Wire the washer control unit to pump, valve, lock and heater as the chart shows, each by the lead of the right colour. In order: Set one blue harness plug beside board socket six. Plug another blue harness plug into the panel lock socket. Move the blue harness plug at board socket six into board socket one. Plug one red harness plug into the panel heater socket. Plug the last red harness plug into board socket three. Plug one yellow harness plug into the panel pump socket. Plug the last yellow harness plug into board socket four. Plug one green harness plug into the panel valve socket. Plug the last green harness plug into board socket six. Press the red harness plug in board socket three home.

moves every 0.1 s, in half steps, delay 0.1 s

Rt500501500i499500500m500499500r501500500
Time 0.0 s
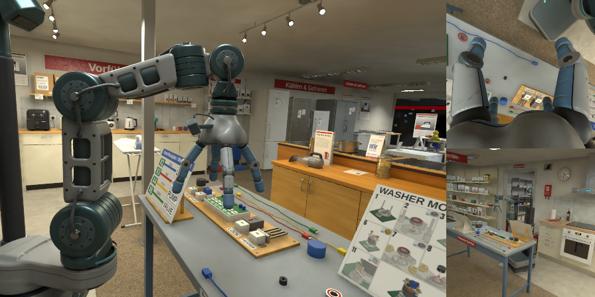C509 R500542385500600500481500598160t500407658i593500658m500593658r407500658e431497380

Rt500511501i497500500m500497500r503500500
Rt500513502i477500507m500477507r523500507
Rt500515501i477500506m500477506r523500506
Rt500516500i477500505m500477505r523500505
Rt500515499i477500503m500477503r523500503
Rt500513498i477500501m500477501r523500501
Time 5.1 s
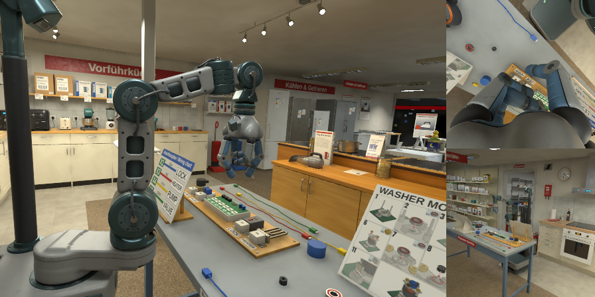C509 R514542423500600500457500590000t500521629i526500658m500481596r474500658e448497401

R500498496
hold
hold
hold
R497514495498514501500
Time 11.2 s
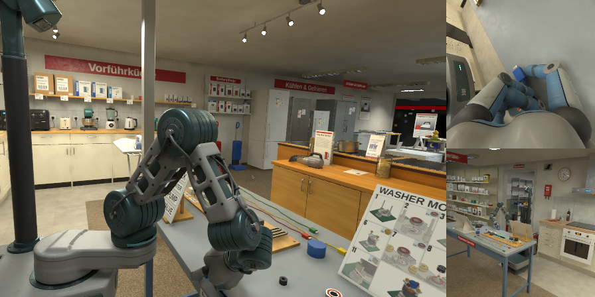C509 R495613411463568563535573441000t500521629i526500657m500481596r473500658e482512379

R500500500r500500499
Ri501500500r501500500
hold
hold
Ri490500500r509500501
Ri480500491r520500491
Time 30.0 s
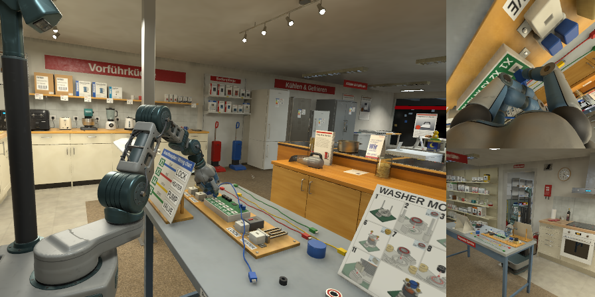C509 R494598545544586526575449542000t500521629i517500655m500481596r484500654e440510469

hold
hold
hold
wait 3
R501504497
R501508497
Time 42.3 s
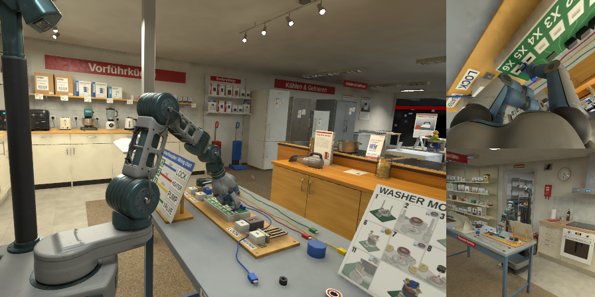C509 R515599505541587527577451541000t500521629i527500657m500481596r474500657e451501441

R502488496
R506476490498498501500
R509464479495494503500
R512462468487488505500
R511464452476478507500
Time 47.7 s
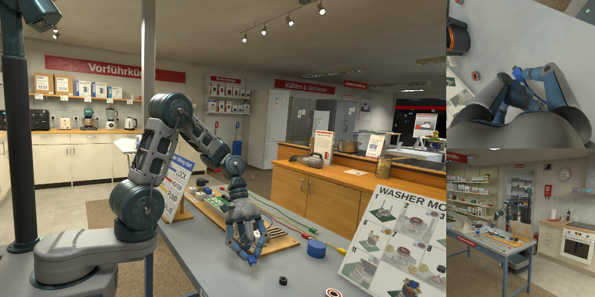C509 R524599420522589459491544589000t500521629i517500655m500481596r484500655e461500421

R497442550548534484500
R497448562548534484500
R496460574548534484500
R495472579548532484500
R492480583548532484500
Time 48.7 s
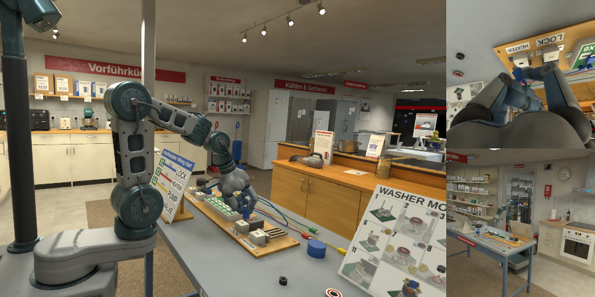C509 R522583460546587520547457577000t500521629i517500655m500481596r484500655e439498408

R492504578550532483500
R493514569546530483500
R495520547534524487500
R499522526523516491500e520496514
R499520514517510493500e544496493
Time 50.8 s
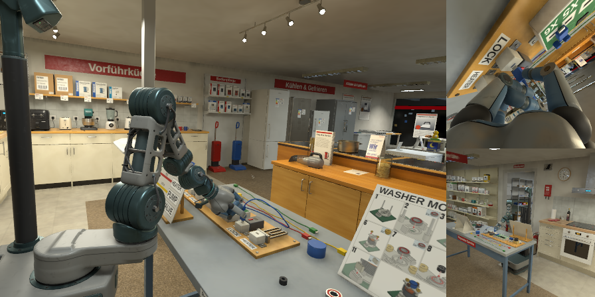C509 R521598479569562539553421531000t500521629i517500655m500481596r484500655e453500422

R501510502
R501512502
hold
hold
hold
R502510499e507506496
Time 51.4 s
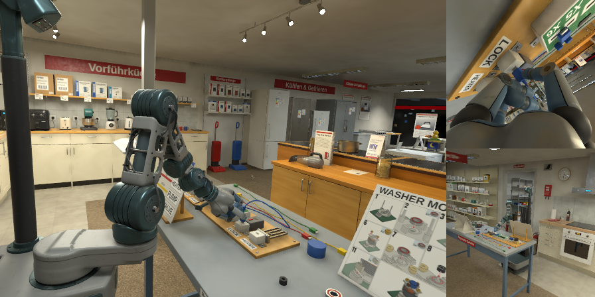C509 R521599480569561539553421531000t500521629i517500655m500481596r484500655e453500423

hold
R502512499
R503514501
R503516501
R502516499
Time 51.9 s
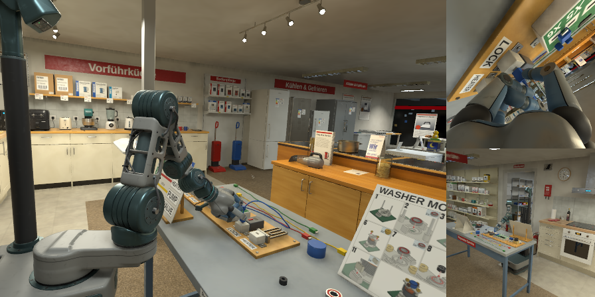C509 R521599480569561539553421530000t500521629i517500655m500481596r484500654e454501423

R503516501e508508502
hold
hold
hold
hold
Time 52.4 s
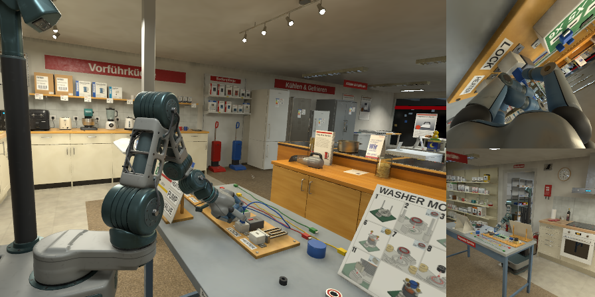C509 R521600480569561539553421530000t500521629i517500655m500481596r484500654e455502423

hold
R502502499
R499496498
hold
hold
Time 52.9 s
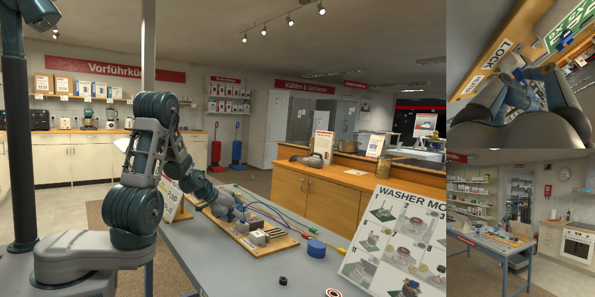C509 R521600480568562539553421531000t500521629i517500655m500481596r484500654e455502422

hold
Ri507500500r493500500
Ri509500499r491500499
hold
Ri505500500r495500500
R500500500i498500502r501500502
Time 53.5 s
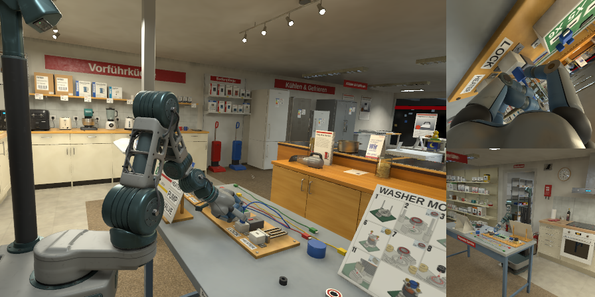C509 R521600480569562539553421531000t500521629i525500654m500481596r476500654e455502422

Ri495500502r505500502
Ri494500502
Ri497500502r503500502
hold
hold
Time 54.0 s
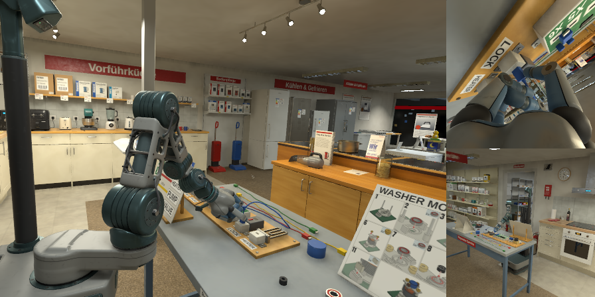C509 R521600480569562539553421531000t500521629i520500657m500481596r480500656e455501422

hold
R498488501
R498478504e495498471
R498480504e497500474
Re499500487
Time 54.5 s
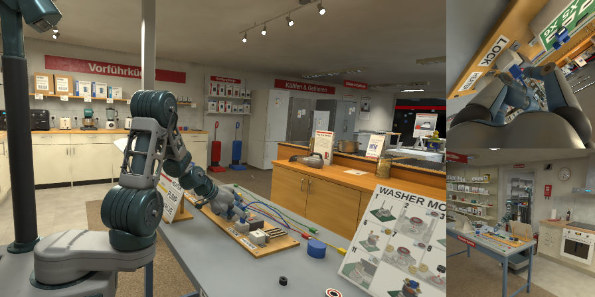C509 R521596480569561539553421531000t500521629i520500657m500481596r480500657e454501418

R500500500
hold
hold
Ri491500500r509500500
hold
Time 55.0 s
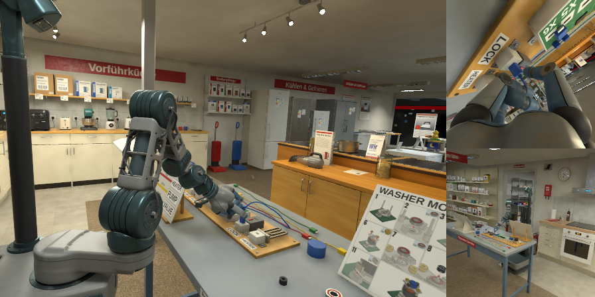C509 R521596480569562539553421531000t500521629i519500658m500481596r482500657e454501418

Ri491500500r509500500
hold
Ri497500500
hold
Rr502500500
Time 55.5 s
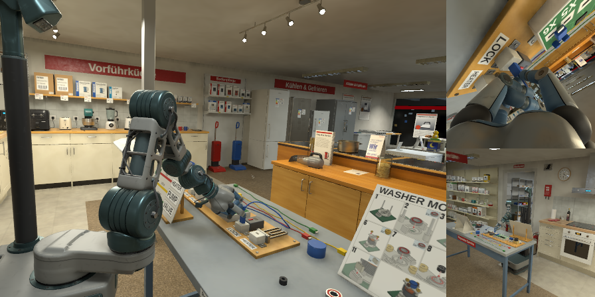C509 R521596480569562539553421531000t500521629i510500658m500481596r490500658e454501418

Rr503500500
hold
Ri498500499r503500499
hold
Ri497500498r503500498
Ri496500498r502500497
R501506502i495500497r501500497
R500514500
R500520500r503500498
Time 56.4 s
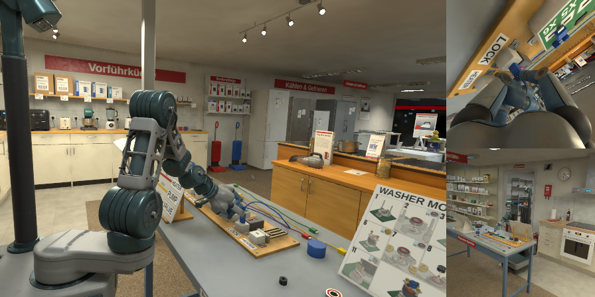C509 R521597480569561539553421531000t500521629i509500657m500481596r489500657e454502419

R499524498i496500499r505500498
R500526500
R502526499i501500502r504500501
R502522499i502500502r509500499
R502512499i504500502
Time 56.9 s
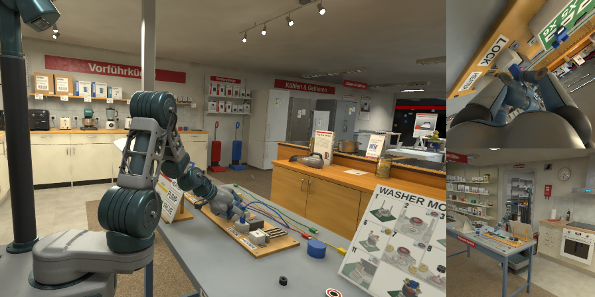C509 R521597480570560540552420530000t500521629i509500657m500481596r489500657e454502420

R503506501i503500502r509500499
R502500503r508500498
R502500503i501500500r507500497
R501500506
Ri497500498r492500501
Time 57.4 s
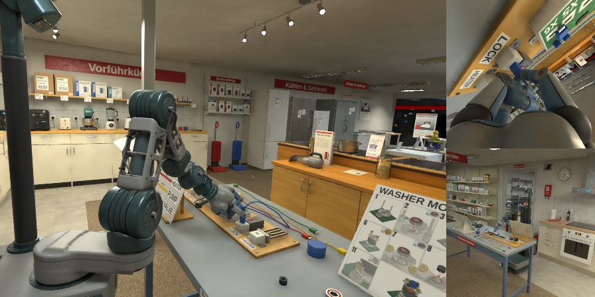C509 R521596479569561539553421531000t500521629i512500659m500481596r492500659e454501418

Ri495500497r491500501
Ri493500496r491500501
Ri498500499r492500500
Ri501500501r498500498
Ri504500503r505500497
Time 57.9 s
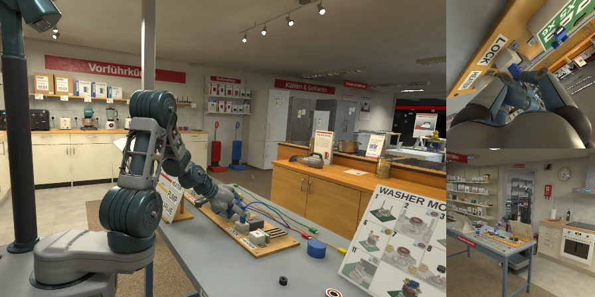C509 R521596480568562539553421531000t500521629i507500656m500481596r483500659e454501418

R501504497r507500498
R501510497i502500501r506500500e503508498
R499520498r504500501
R496530498i500500499r505500500
R497536499i499500499r506500500
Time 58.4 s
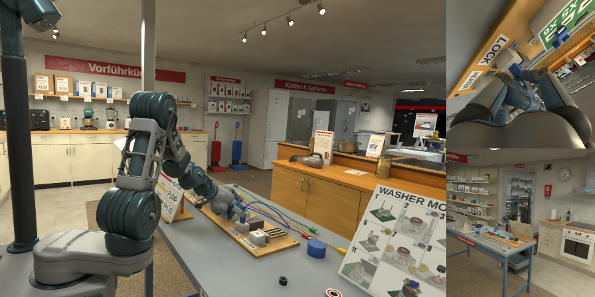C509 R521597480569560539552420530000t500521629i511500658m500481596r490500658e454503419

R498536501i498500499r506500500
R498530501i496500498
R498518504i493500498
R500506504
R500502504
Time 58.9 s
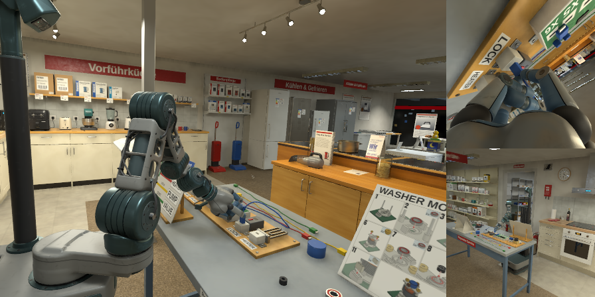C509 R521597479570560539552420530000t500521629i511500658m500481596r492500659e454502418

R502498503i497500499r495500499
Ri497500498r491500501
R502500503i497500497r491500500
Rr493500500
Rr500500498
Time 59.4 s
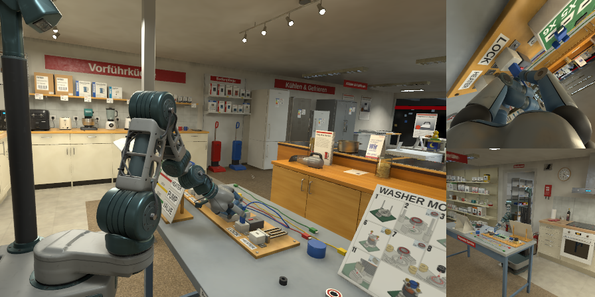C509 R521597480569562539553421531000t500521629i509500657m500481596r484500659e454502417

Ri507500500r495500500
R502500499i509500500r491500499
Ri509500500
Ri509500500
R498500501i511500501
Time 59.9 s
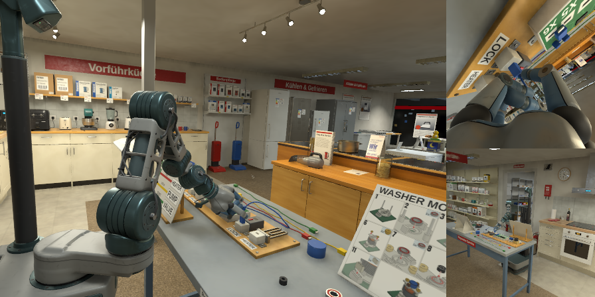C509 R521597480569562539553421531000t500521629i517500656m500481596r476500658e454502417

hold
hold
hold
hold
hold
R486494492
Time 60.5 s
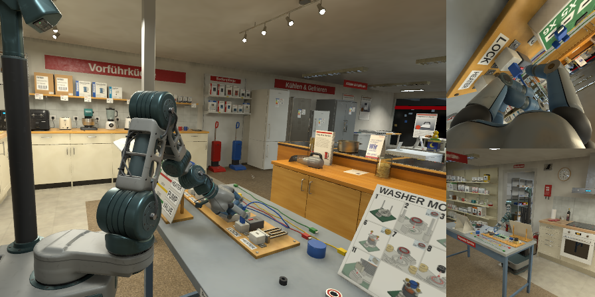C509 R521597480569562539553421531000t500521629i527500657m500481596r474500658e454502417

R471488482e484494468
R459476473e478492446
R454466464e472490431
R448448458498500501500e470486411
R446432455498500504500e468484393
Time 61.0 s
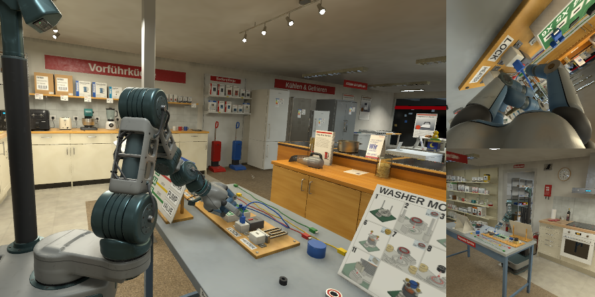C509 R512591474568562539553421531000t500521629i527500657m500481596r474500658e448500402

R455412454497500506500e473486382
R470396455495500507500
R485388462493500511500
R499384470492500514500
R511384475492500514500
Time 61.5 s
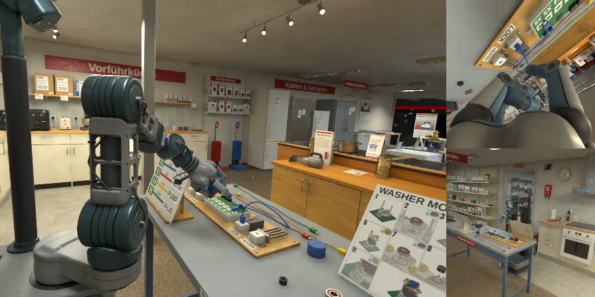C509 R503566463564567537558426534000t500521629i527500657m500481596r474500658e443498376

R517392481494498513500
R517406486493498511500
R516418488493500508500
R513436490495502507500
R509452492
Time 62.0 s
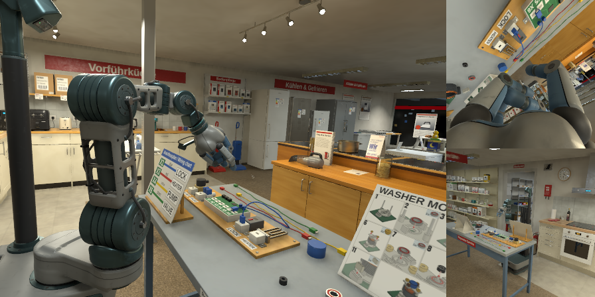C509 R506541458556576533565435538000t500521629i527500657m500481596r474500658e443498375

R505474497
hold
hold
R500500500
hold
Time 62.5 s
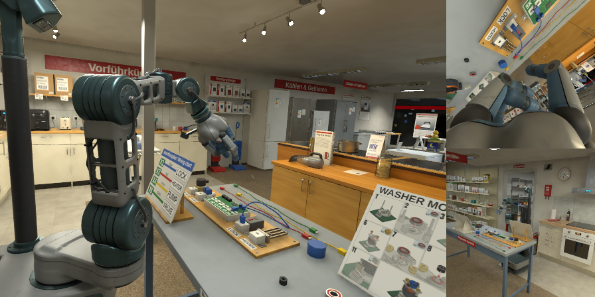C509 R507537457556576533566436538000t500521629i527500657m500481596r474500658e443498376

B500500501
B500500505
B499500512
B499500520
B498500526
B498500531
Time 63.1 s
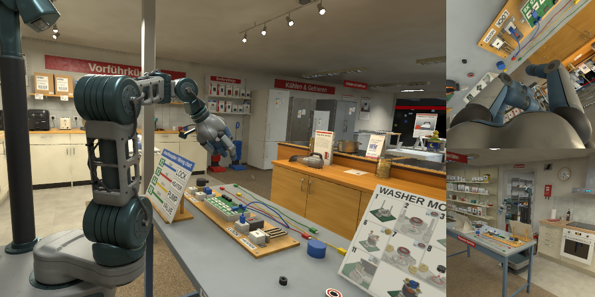C509 R504537462554576535564436541000t500521629i527500657m500481596r474500658e443498378

R498500501500498500500 B498500536
B498500542
B497500548
B497500552
B497500557
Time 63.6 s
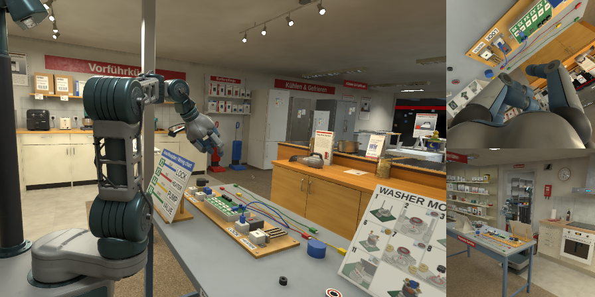C509 R490537478548576543557436551000t500521629i527500657m500481596r474500658e443498386

R501500502 B496500562
B496500566
B496500569
R500500500 B496500573
R498500501 B495500577
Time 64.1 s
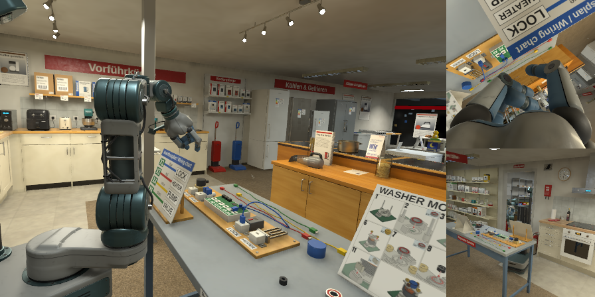C509 R464537498536577554543436564000t500521629i527500657m500481596r474500658e441498398

B495500579
B495499581
B496499583
B495499584
B495499584
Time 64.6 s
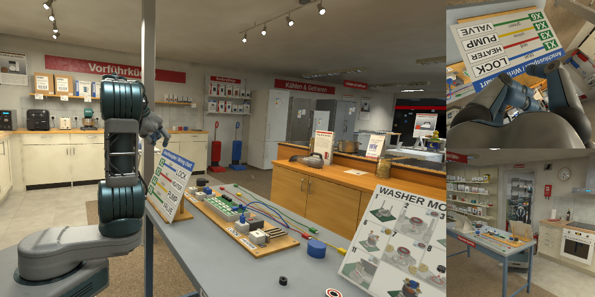C509 R426537514518576562521436573000t500521629i527500657m500481596r474500658e434498411

B495499585
B495499585
B495499584
B495499582
B495499581
